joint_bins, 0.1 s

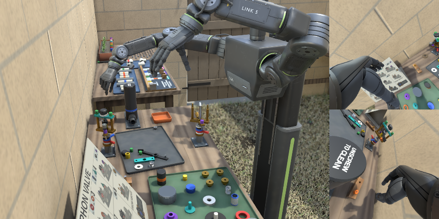R joints 100 50 -111 67 119 -45 -51, 656 -322 1009, 19 -15 -97, 60 80 -1, 13, tips 13 21 105, 13 58 105, 5 36 62, -9 34 55, -18 33 50. L joints 153 53 -130 85 108 -73 24, 542 339 1289, 0 0 -100, -100 0 0, 81, tips 13 10 103, 18 -89 104, 3 -90 105, -11 -90 102, -24 -88 86. Torso joints 737. Base. Camera 785 1095 1522, -26 -88 -40, -96 29 -3

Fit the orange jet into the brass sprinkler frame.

119 126 134 121 132 128 116 42 128 128 128 128 128 128 128 128 128 128 128 128 128 128 128 128 128 128 128 128 128 128 255 128 128 128 128 128 128 128 128 128 128 128 128 128 128 128 128 128 128 128
